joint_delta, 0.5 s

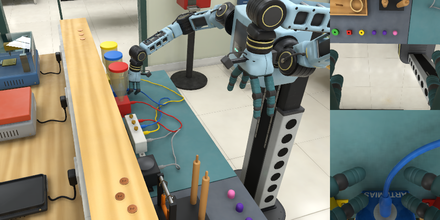R joints 37 64 -57 86 65 -61 -69, 500 -405 815, 22 0 -98, 0 100 0, 39, tips 19 -28 112, 19 28 112, -19 27 112, -19 -28 112. L joints 12 131 3 99 -47 98 -81, 360 414 1257, 0 0 -100, 0 -100 0, 112, tips 19 66 131, 19 -66 131, -19 -66 131, -19 66 131. Torso joints 743. Base. Camera 780 987 1690, -26 -78 -57, -95 32 1

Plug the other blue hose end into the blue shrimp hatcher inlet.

R503601527633553434536499i500500500m500501500r500500500 L501500499501500500500500 B500500500
